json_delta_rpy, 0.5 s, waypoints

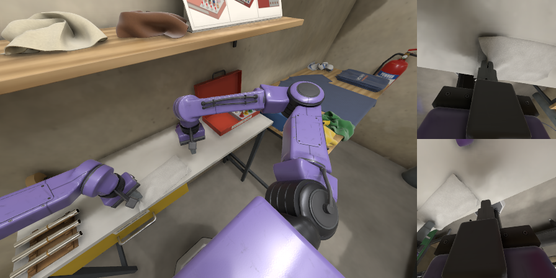R 434 -218 92, 0 1 -100, -30 -95 -1, 0. L 427 46 26, 3 -17 -98, 16 -97 18, 2. Base. Head -38 48. Camera 112 -48 558, 53 -41 -74, -62 -79 0

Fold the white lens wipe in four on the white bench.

{"right": {"position": {"x": 17.6, "y": -26.9, "z": 3.2}, "rotation": {"roll": -0.3, "pitch": 0.0, "yaw": 18.4}}, "left": {"position": {"x": -39.5, "y": -9.1, "z": -0.4}, "rotation": {"roll": -4.2, "pitch": -0.3, "yaw": 11.4}, "grip": 0.00}, "base": {"forward": -0.2, "left": 0.0, "turn_left": 0.1}}
